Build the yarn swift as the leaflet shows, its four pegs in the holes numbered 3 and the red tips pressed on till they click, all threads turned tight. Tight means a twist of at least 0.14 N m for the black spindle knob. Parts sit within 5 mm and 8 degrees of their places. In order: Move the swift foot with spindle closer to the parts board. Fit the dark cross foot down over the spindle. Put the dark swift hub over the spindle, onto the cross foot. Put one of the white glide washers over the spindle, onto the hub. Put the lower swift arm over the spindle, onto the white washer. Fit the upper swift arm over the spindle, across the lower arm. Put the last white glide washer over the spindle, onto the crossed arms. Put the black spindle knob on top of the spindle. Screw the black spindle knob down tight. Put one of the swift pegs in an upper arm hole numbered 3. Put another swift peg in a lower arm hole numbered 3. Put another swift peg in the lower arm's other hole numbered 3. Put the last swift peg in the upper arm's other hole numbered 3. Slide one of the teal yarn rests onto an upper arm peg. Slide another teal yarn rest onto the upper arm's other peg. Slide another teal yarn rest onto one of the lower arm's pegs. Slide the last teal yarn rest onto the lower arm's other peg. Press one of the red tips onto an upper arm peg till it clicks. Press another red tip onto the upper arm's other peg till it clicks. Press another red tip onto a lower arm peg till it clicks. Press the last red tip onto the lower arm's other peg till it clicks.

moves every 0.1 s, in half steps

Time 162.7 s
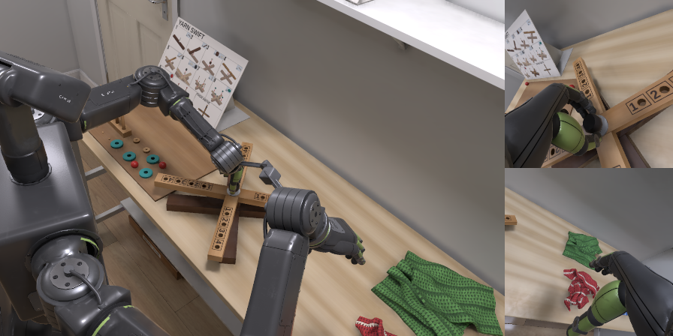C542 R546659372500600500589500546096t515488623i521606624m504606625r487607622l472604602e506653300 L506722481500600500489500401030t515477624i524432626m506431626r490460566l478460559e446657502

Lt501487497i499507498m500506498r500499498l501500499
Lt502482495i499509498m500508497r500500497l501500497
Li499508498
L498498501500502500500t501484496r500500497
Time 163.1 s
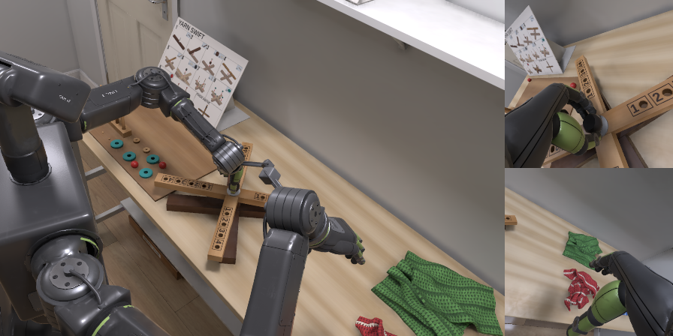C542 R546659372500600500589500546096t515488623i521606624m504606625r487607622l472604602e506653300 L506722481500600499492499400027t515475624i524433625m506433625r490460563l479460557e446658502

L498498501500516500500t501486497m500506498r500500497l501500498
L498498501500534500500t501487497l501500498
L498498501500554500500t501488497i499507498m500505498r500500497l500500498
L498498501500572500500t501489498i499506499m500505499l500500498e455482536
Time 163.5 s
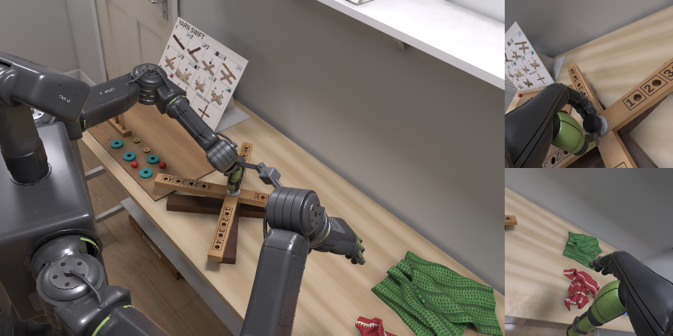C542 R546659372500600500589500546096t515488623i521606624m504606625r487607622l472604602e506653300 L506722481500600499475499403027t515475624i524433625m506433625r490460561l479460555e442657506

L499498503500590500500i499505499m500504499r500499497l500500498
L497498503500602500500l500499498
Re501502502 L497498503500606500500t500489498r500499498l500499498e422486545
L497500503500604500500t500490498i500504499m500503499r500499498
